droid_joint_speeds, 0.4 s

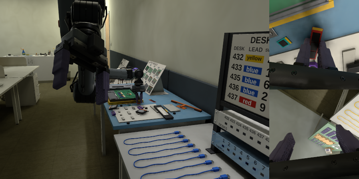R joints -6 6 94 134 4 -98 -44, -13 -706 389, -10 -67 -74, 75 43 -49, 94. L joints -1 -9 20 92 -25 -90 -113, 407 256 33, 1 -15 -99, 89 -46 8, 21. Torso joints 625. Base. Camera -19 -1100 490, 27 93 -25, 96 -27 1

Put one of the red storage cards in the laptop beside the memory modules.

[0.00, 0.00, 0.00, 0.00, 0.00, 0.00, 0.00, 0.00, -0.18, 0.25, -0.42, 0.40, 0.71, -0.22, 1.26, 0.84, 0.000, 0.000, 0.000, 0.000]
